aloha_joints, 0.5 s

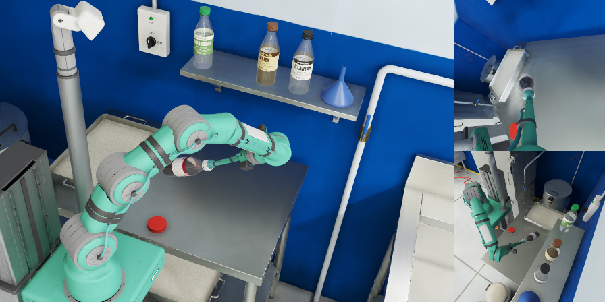R joints -56 33 21 73 17 98 64, 178 562 141, -76 16 -63, 59 58 -56, 0. Torso joints 582. Camera 664 -753 1365, -24 73 -64, 93 36 6
[-0.974, 0.571, 0.369, 1.281, 0.292, 1.707, 1.122, 0.00, 0.582]

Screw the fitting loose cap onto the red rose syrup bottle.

[-1.056, 0.415, 0.301, 1.303, 0.041, 1.588, 1.425, 0.00, 0.582]
